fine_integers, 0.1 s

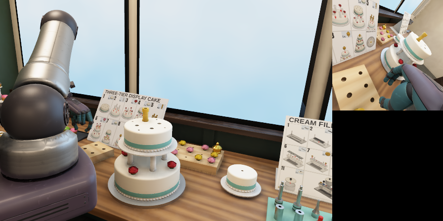R 302 499 968, 0 -1 -100, 68 -74 0, 36, tips 15 22 124, 24 73 126, 6 72 125, -10 40 66, -22 39 60. Base. Camera -14 -501 1343, 59 76 -28, 80 -60 4
30159,49868,96819,29222,11350,-122,3580,1466,2162,12415,2396,7255,12557,648,7229,12539,-978,4006,6584,-2157,3889,5969,0,0,0

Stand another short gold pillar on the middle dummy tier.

27667,53814,92624,29086,11885,8,3580,1477,2138,12417,2393,7262,12554,668,7191,12534,-979,4009,6599,-2140,3890,5973,-5,7,0
